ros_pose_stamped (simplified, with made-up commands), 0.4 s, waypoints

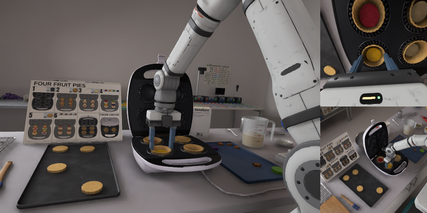R 533 82 88, 1 0 -100, -7 -100 0, 60. Base. Camera -102 352 327, 92 -37 -15, -36 -93 7
pose: {position: {x: 0.5325, y: 0.0816, z: 0.0884}, orientation: {x: -0.999, y: 0.035, z: -0.003, w: 0.002}}
gripper: {position: 0.0596}
base: {forward: 0.0000, left: 0.0000, turn_left: 0.000}

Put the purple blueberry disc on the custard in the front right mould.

pose: {position: {x: 0.5373, y: 0.0698, z: 0.1010}, orientation: {x: -0.999, y: 0.035, z: -0.003, w: 0.002}}
base: {forward: 0.0002, left: 0.0000, turn_left: 0.000}
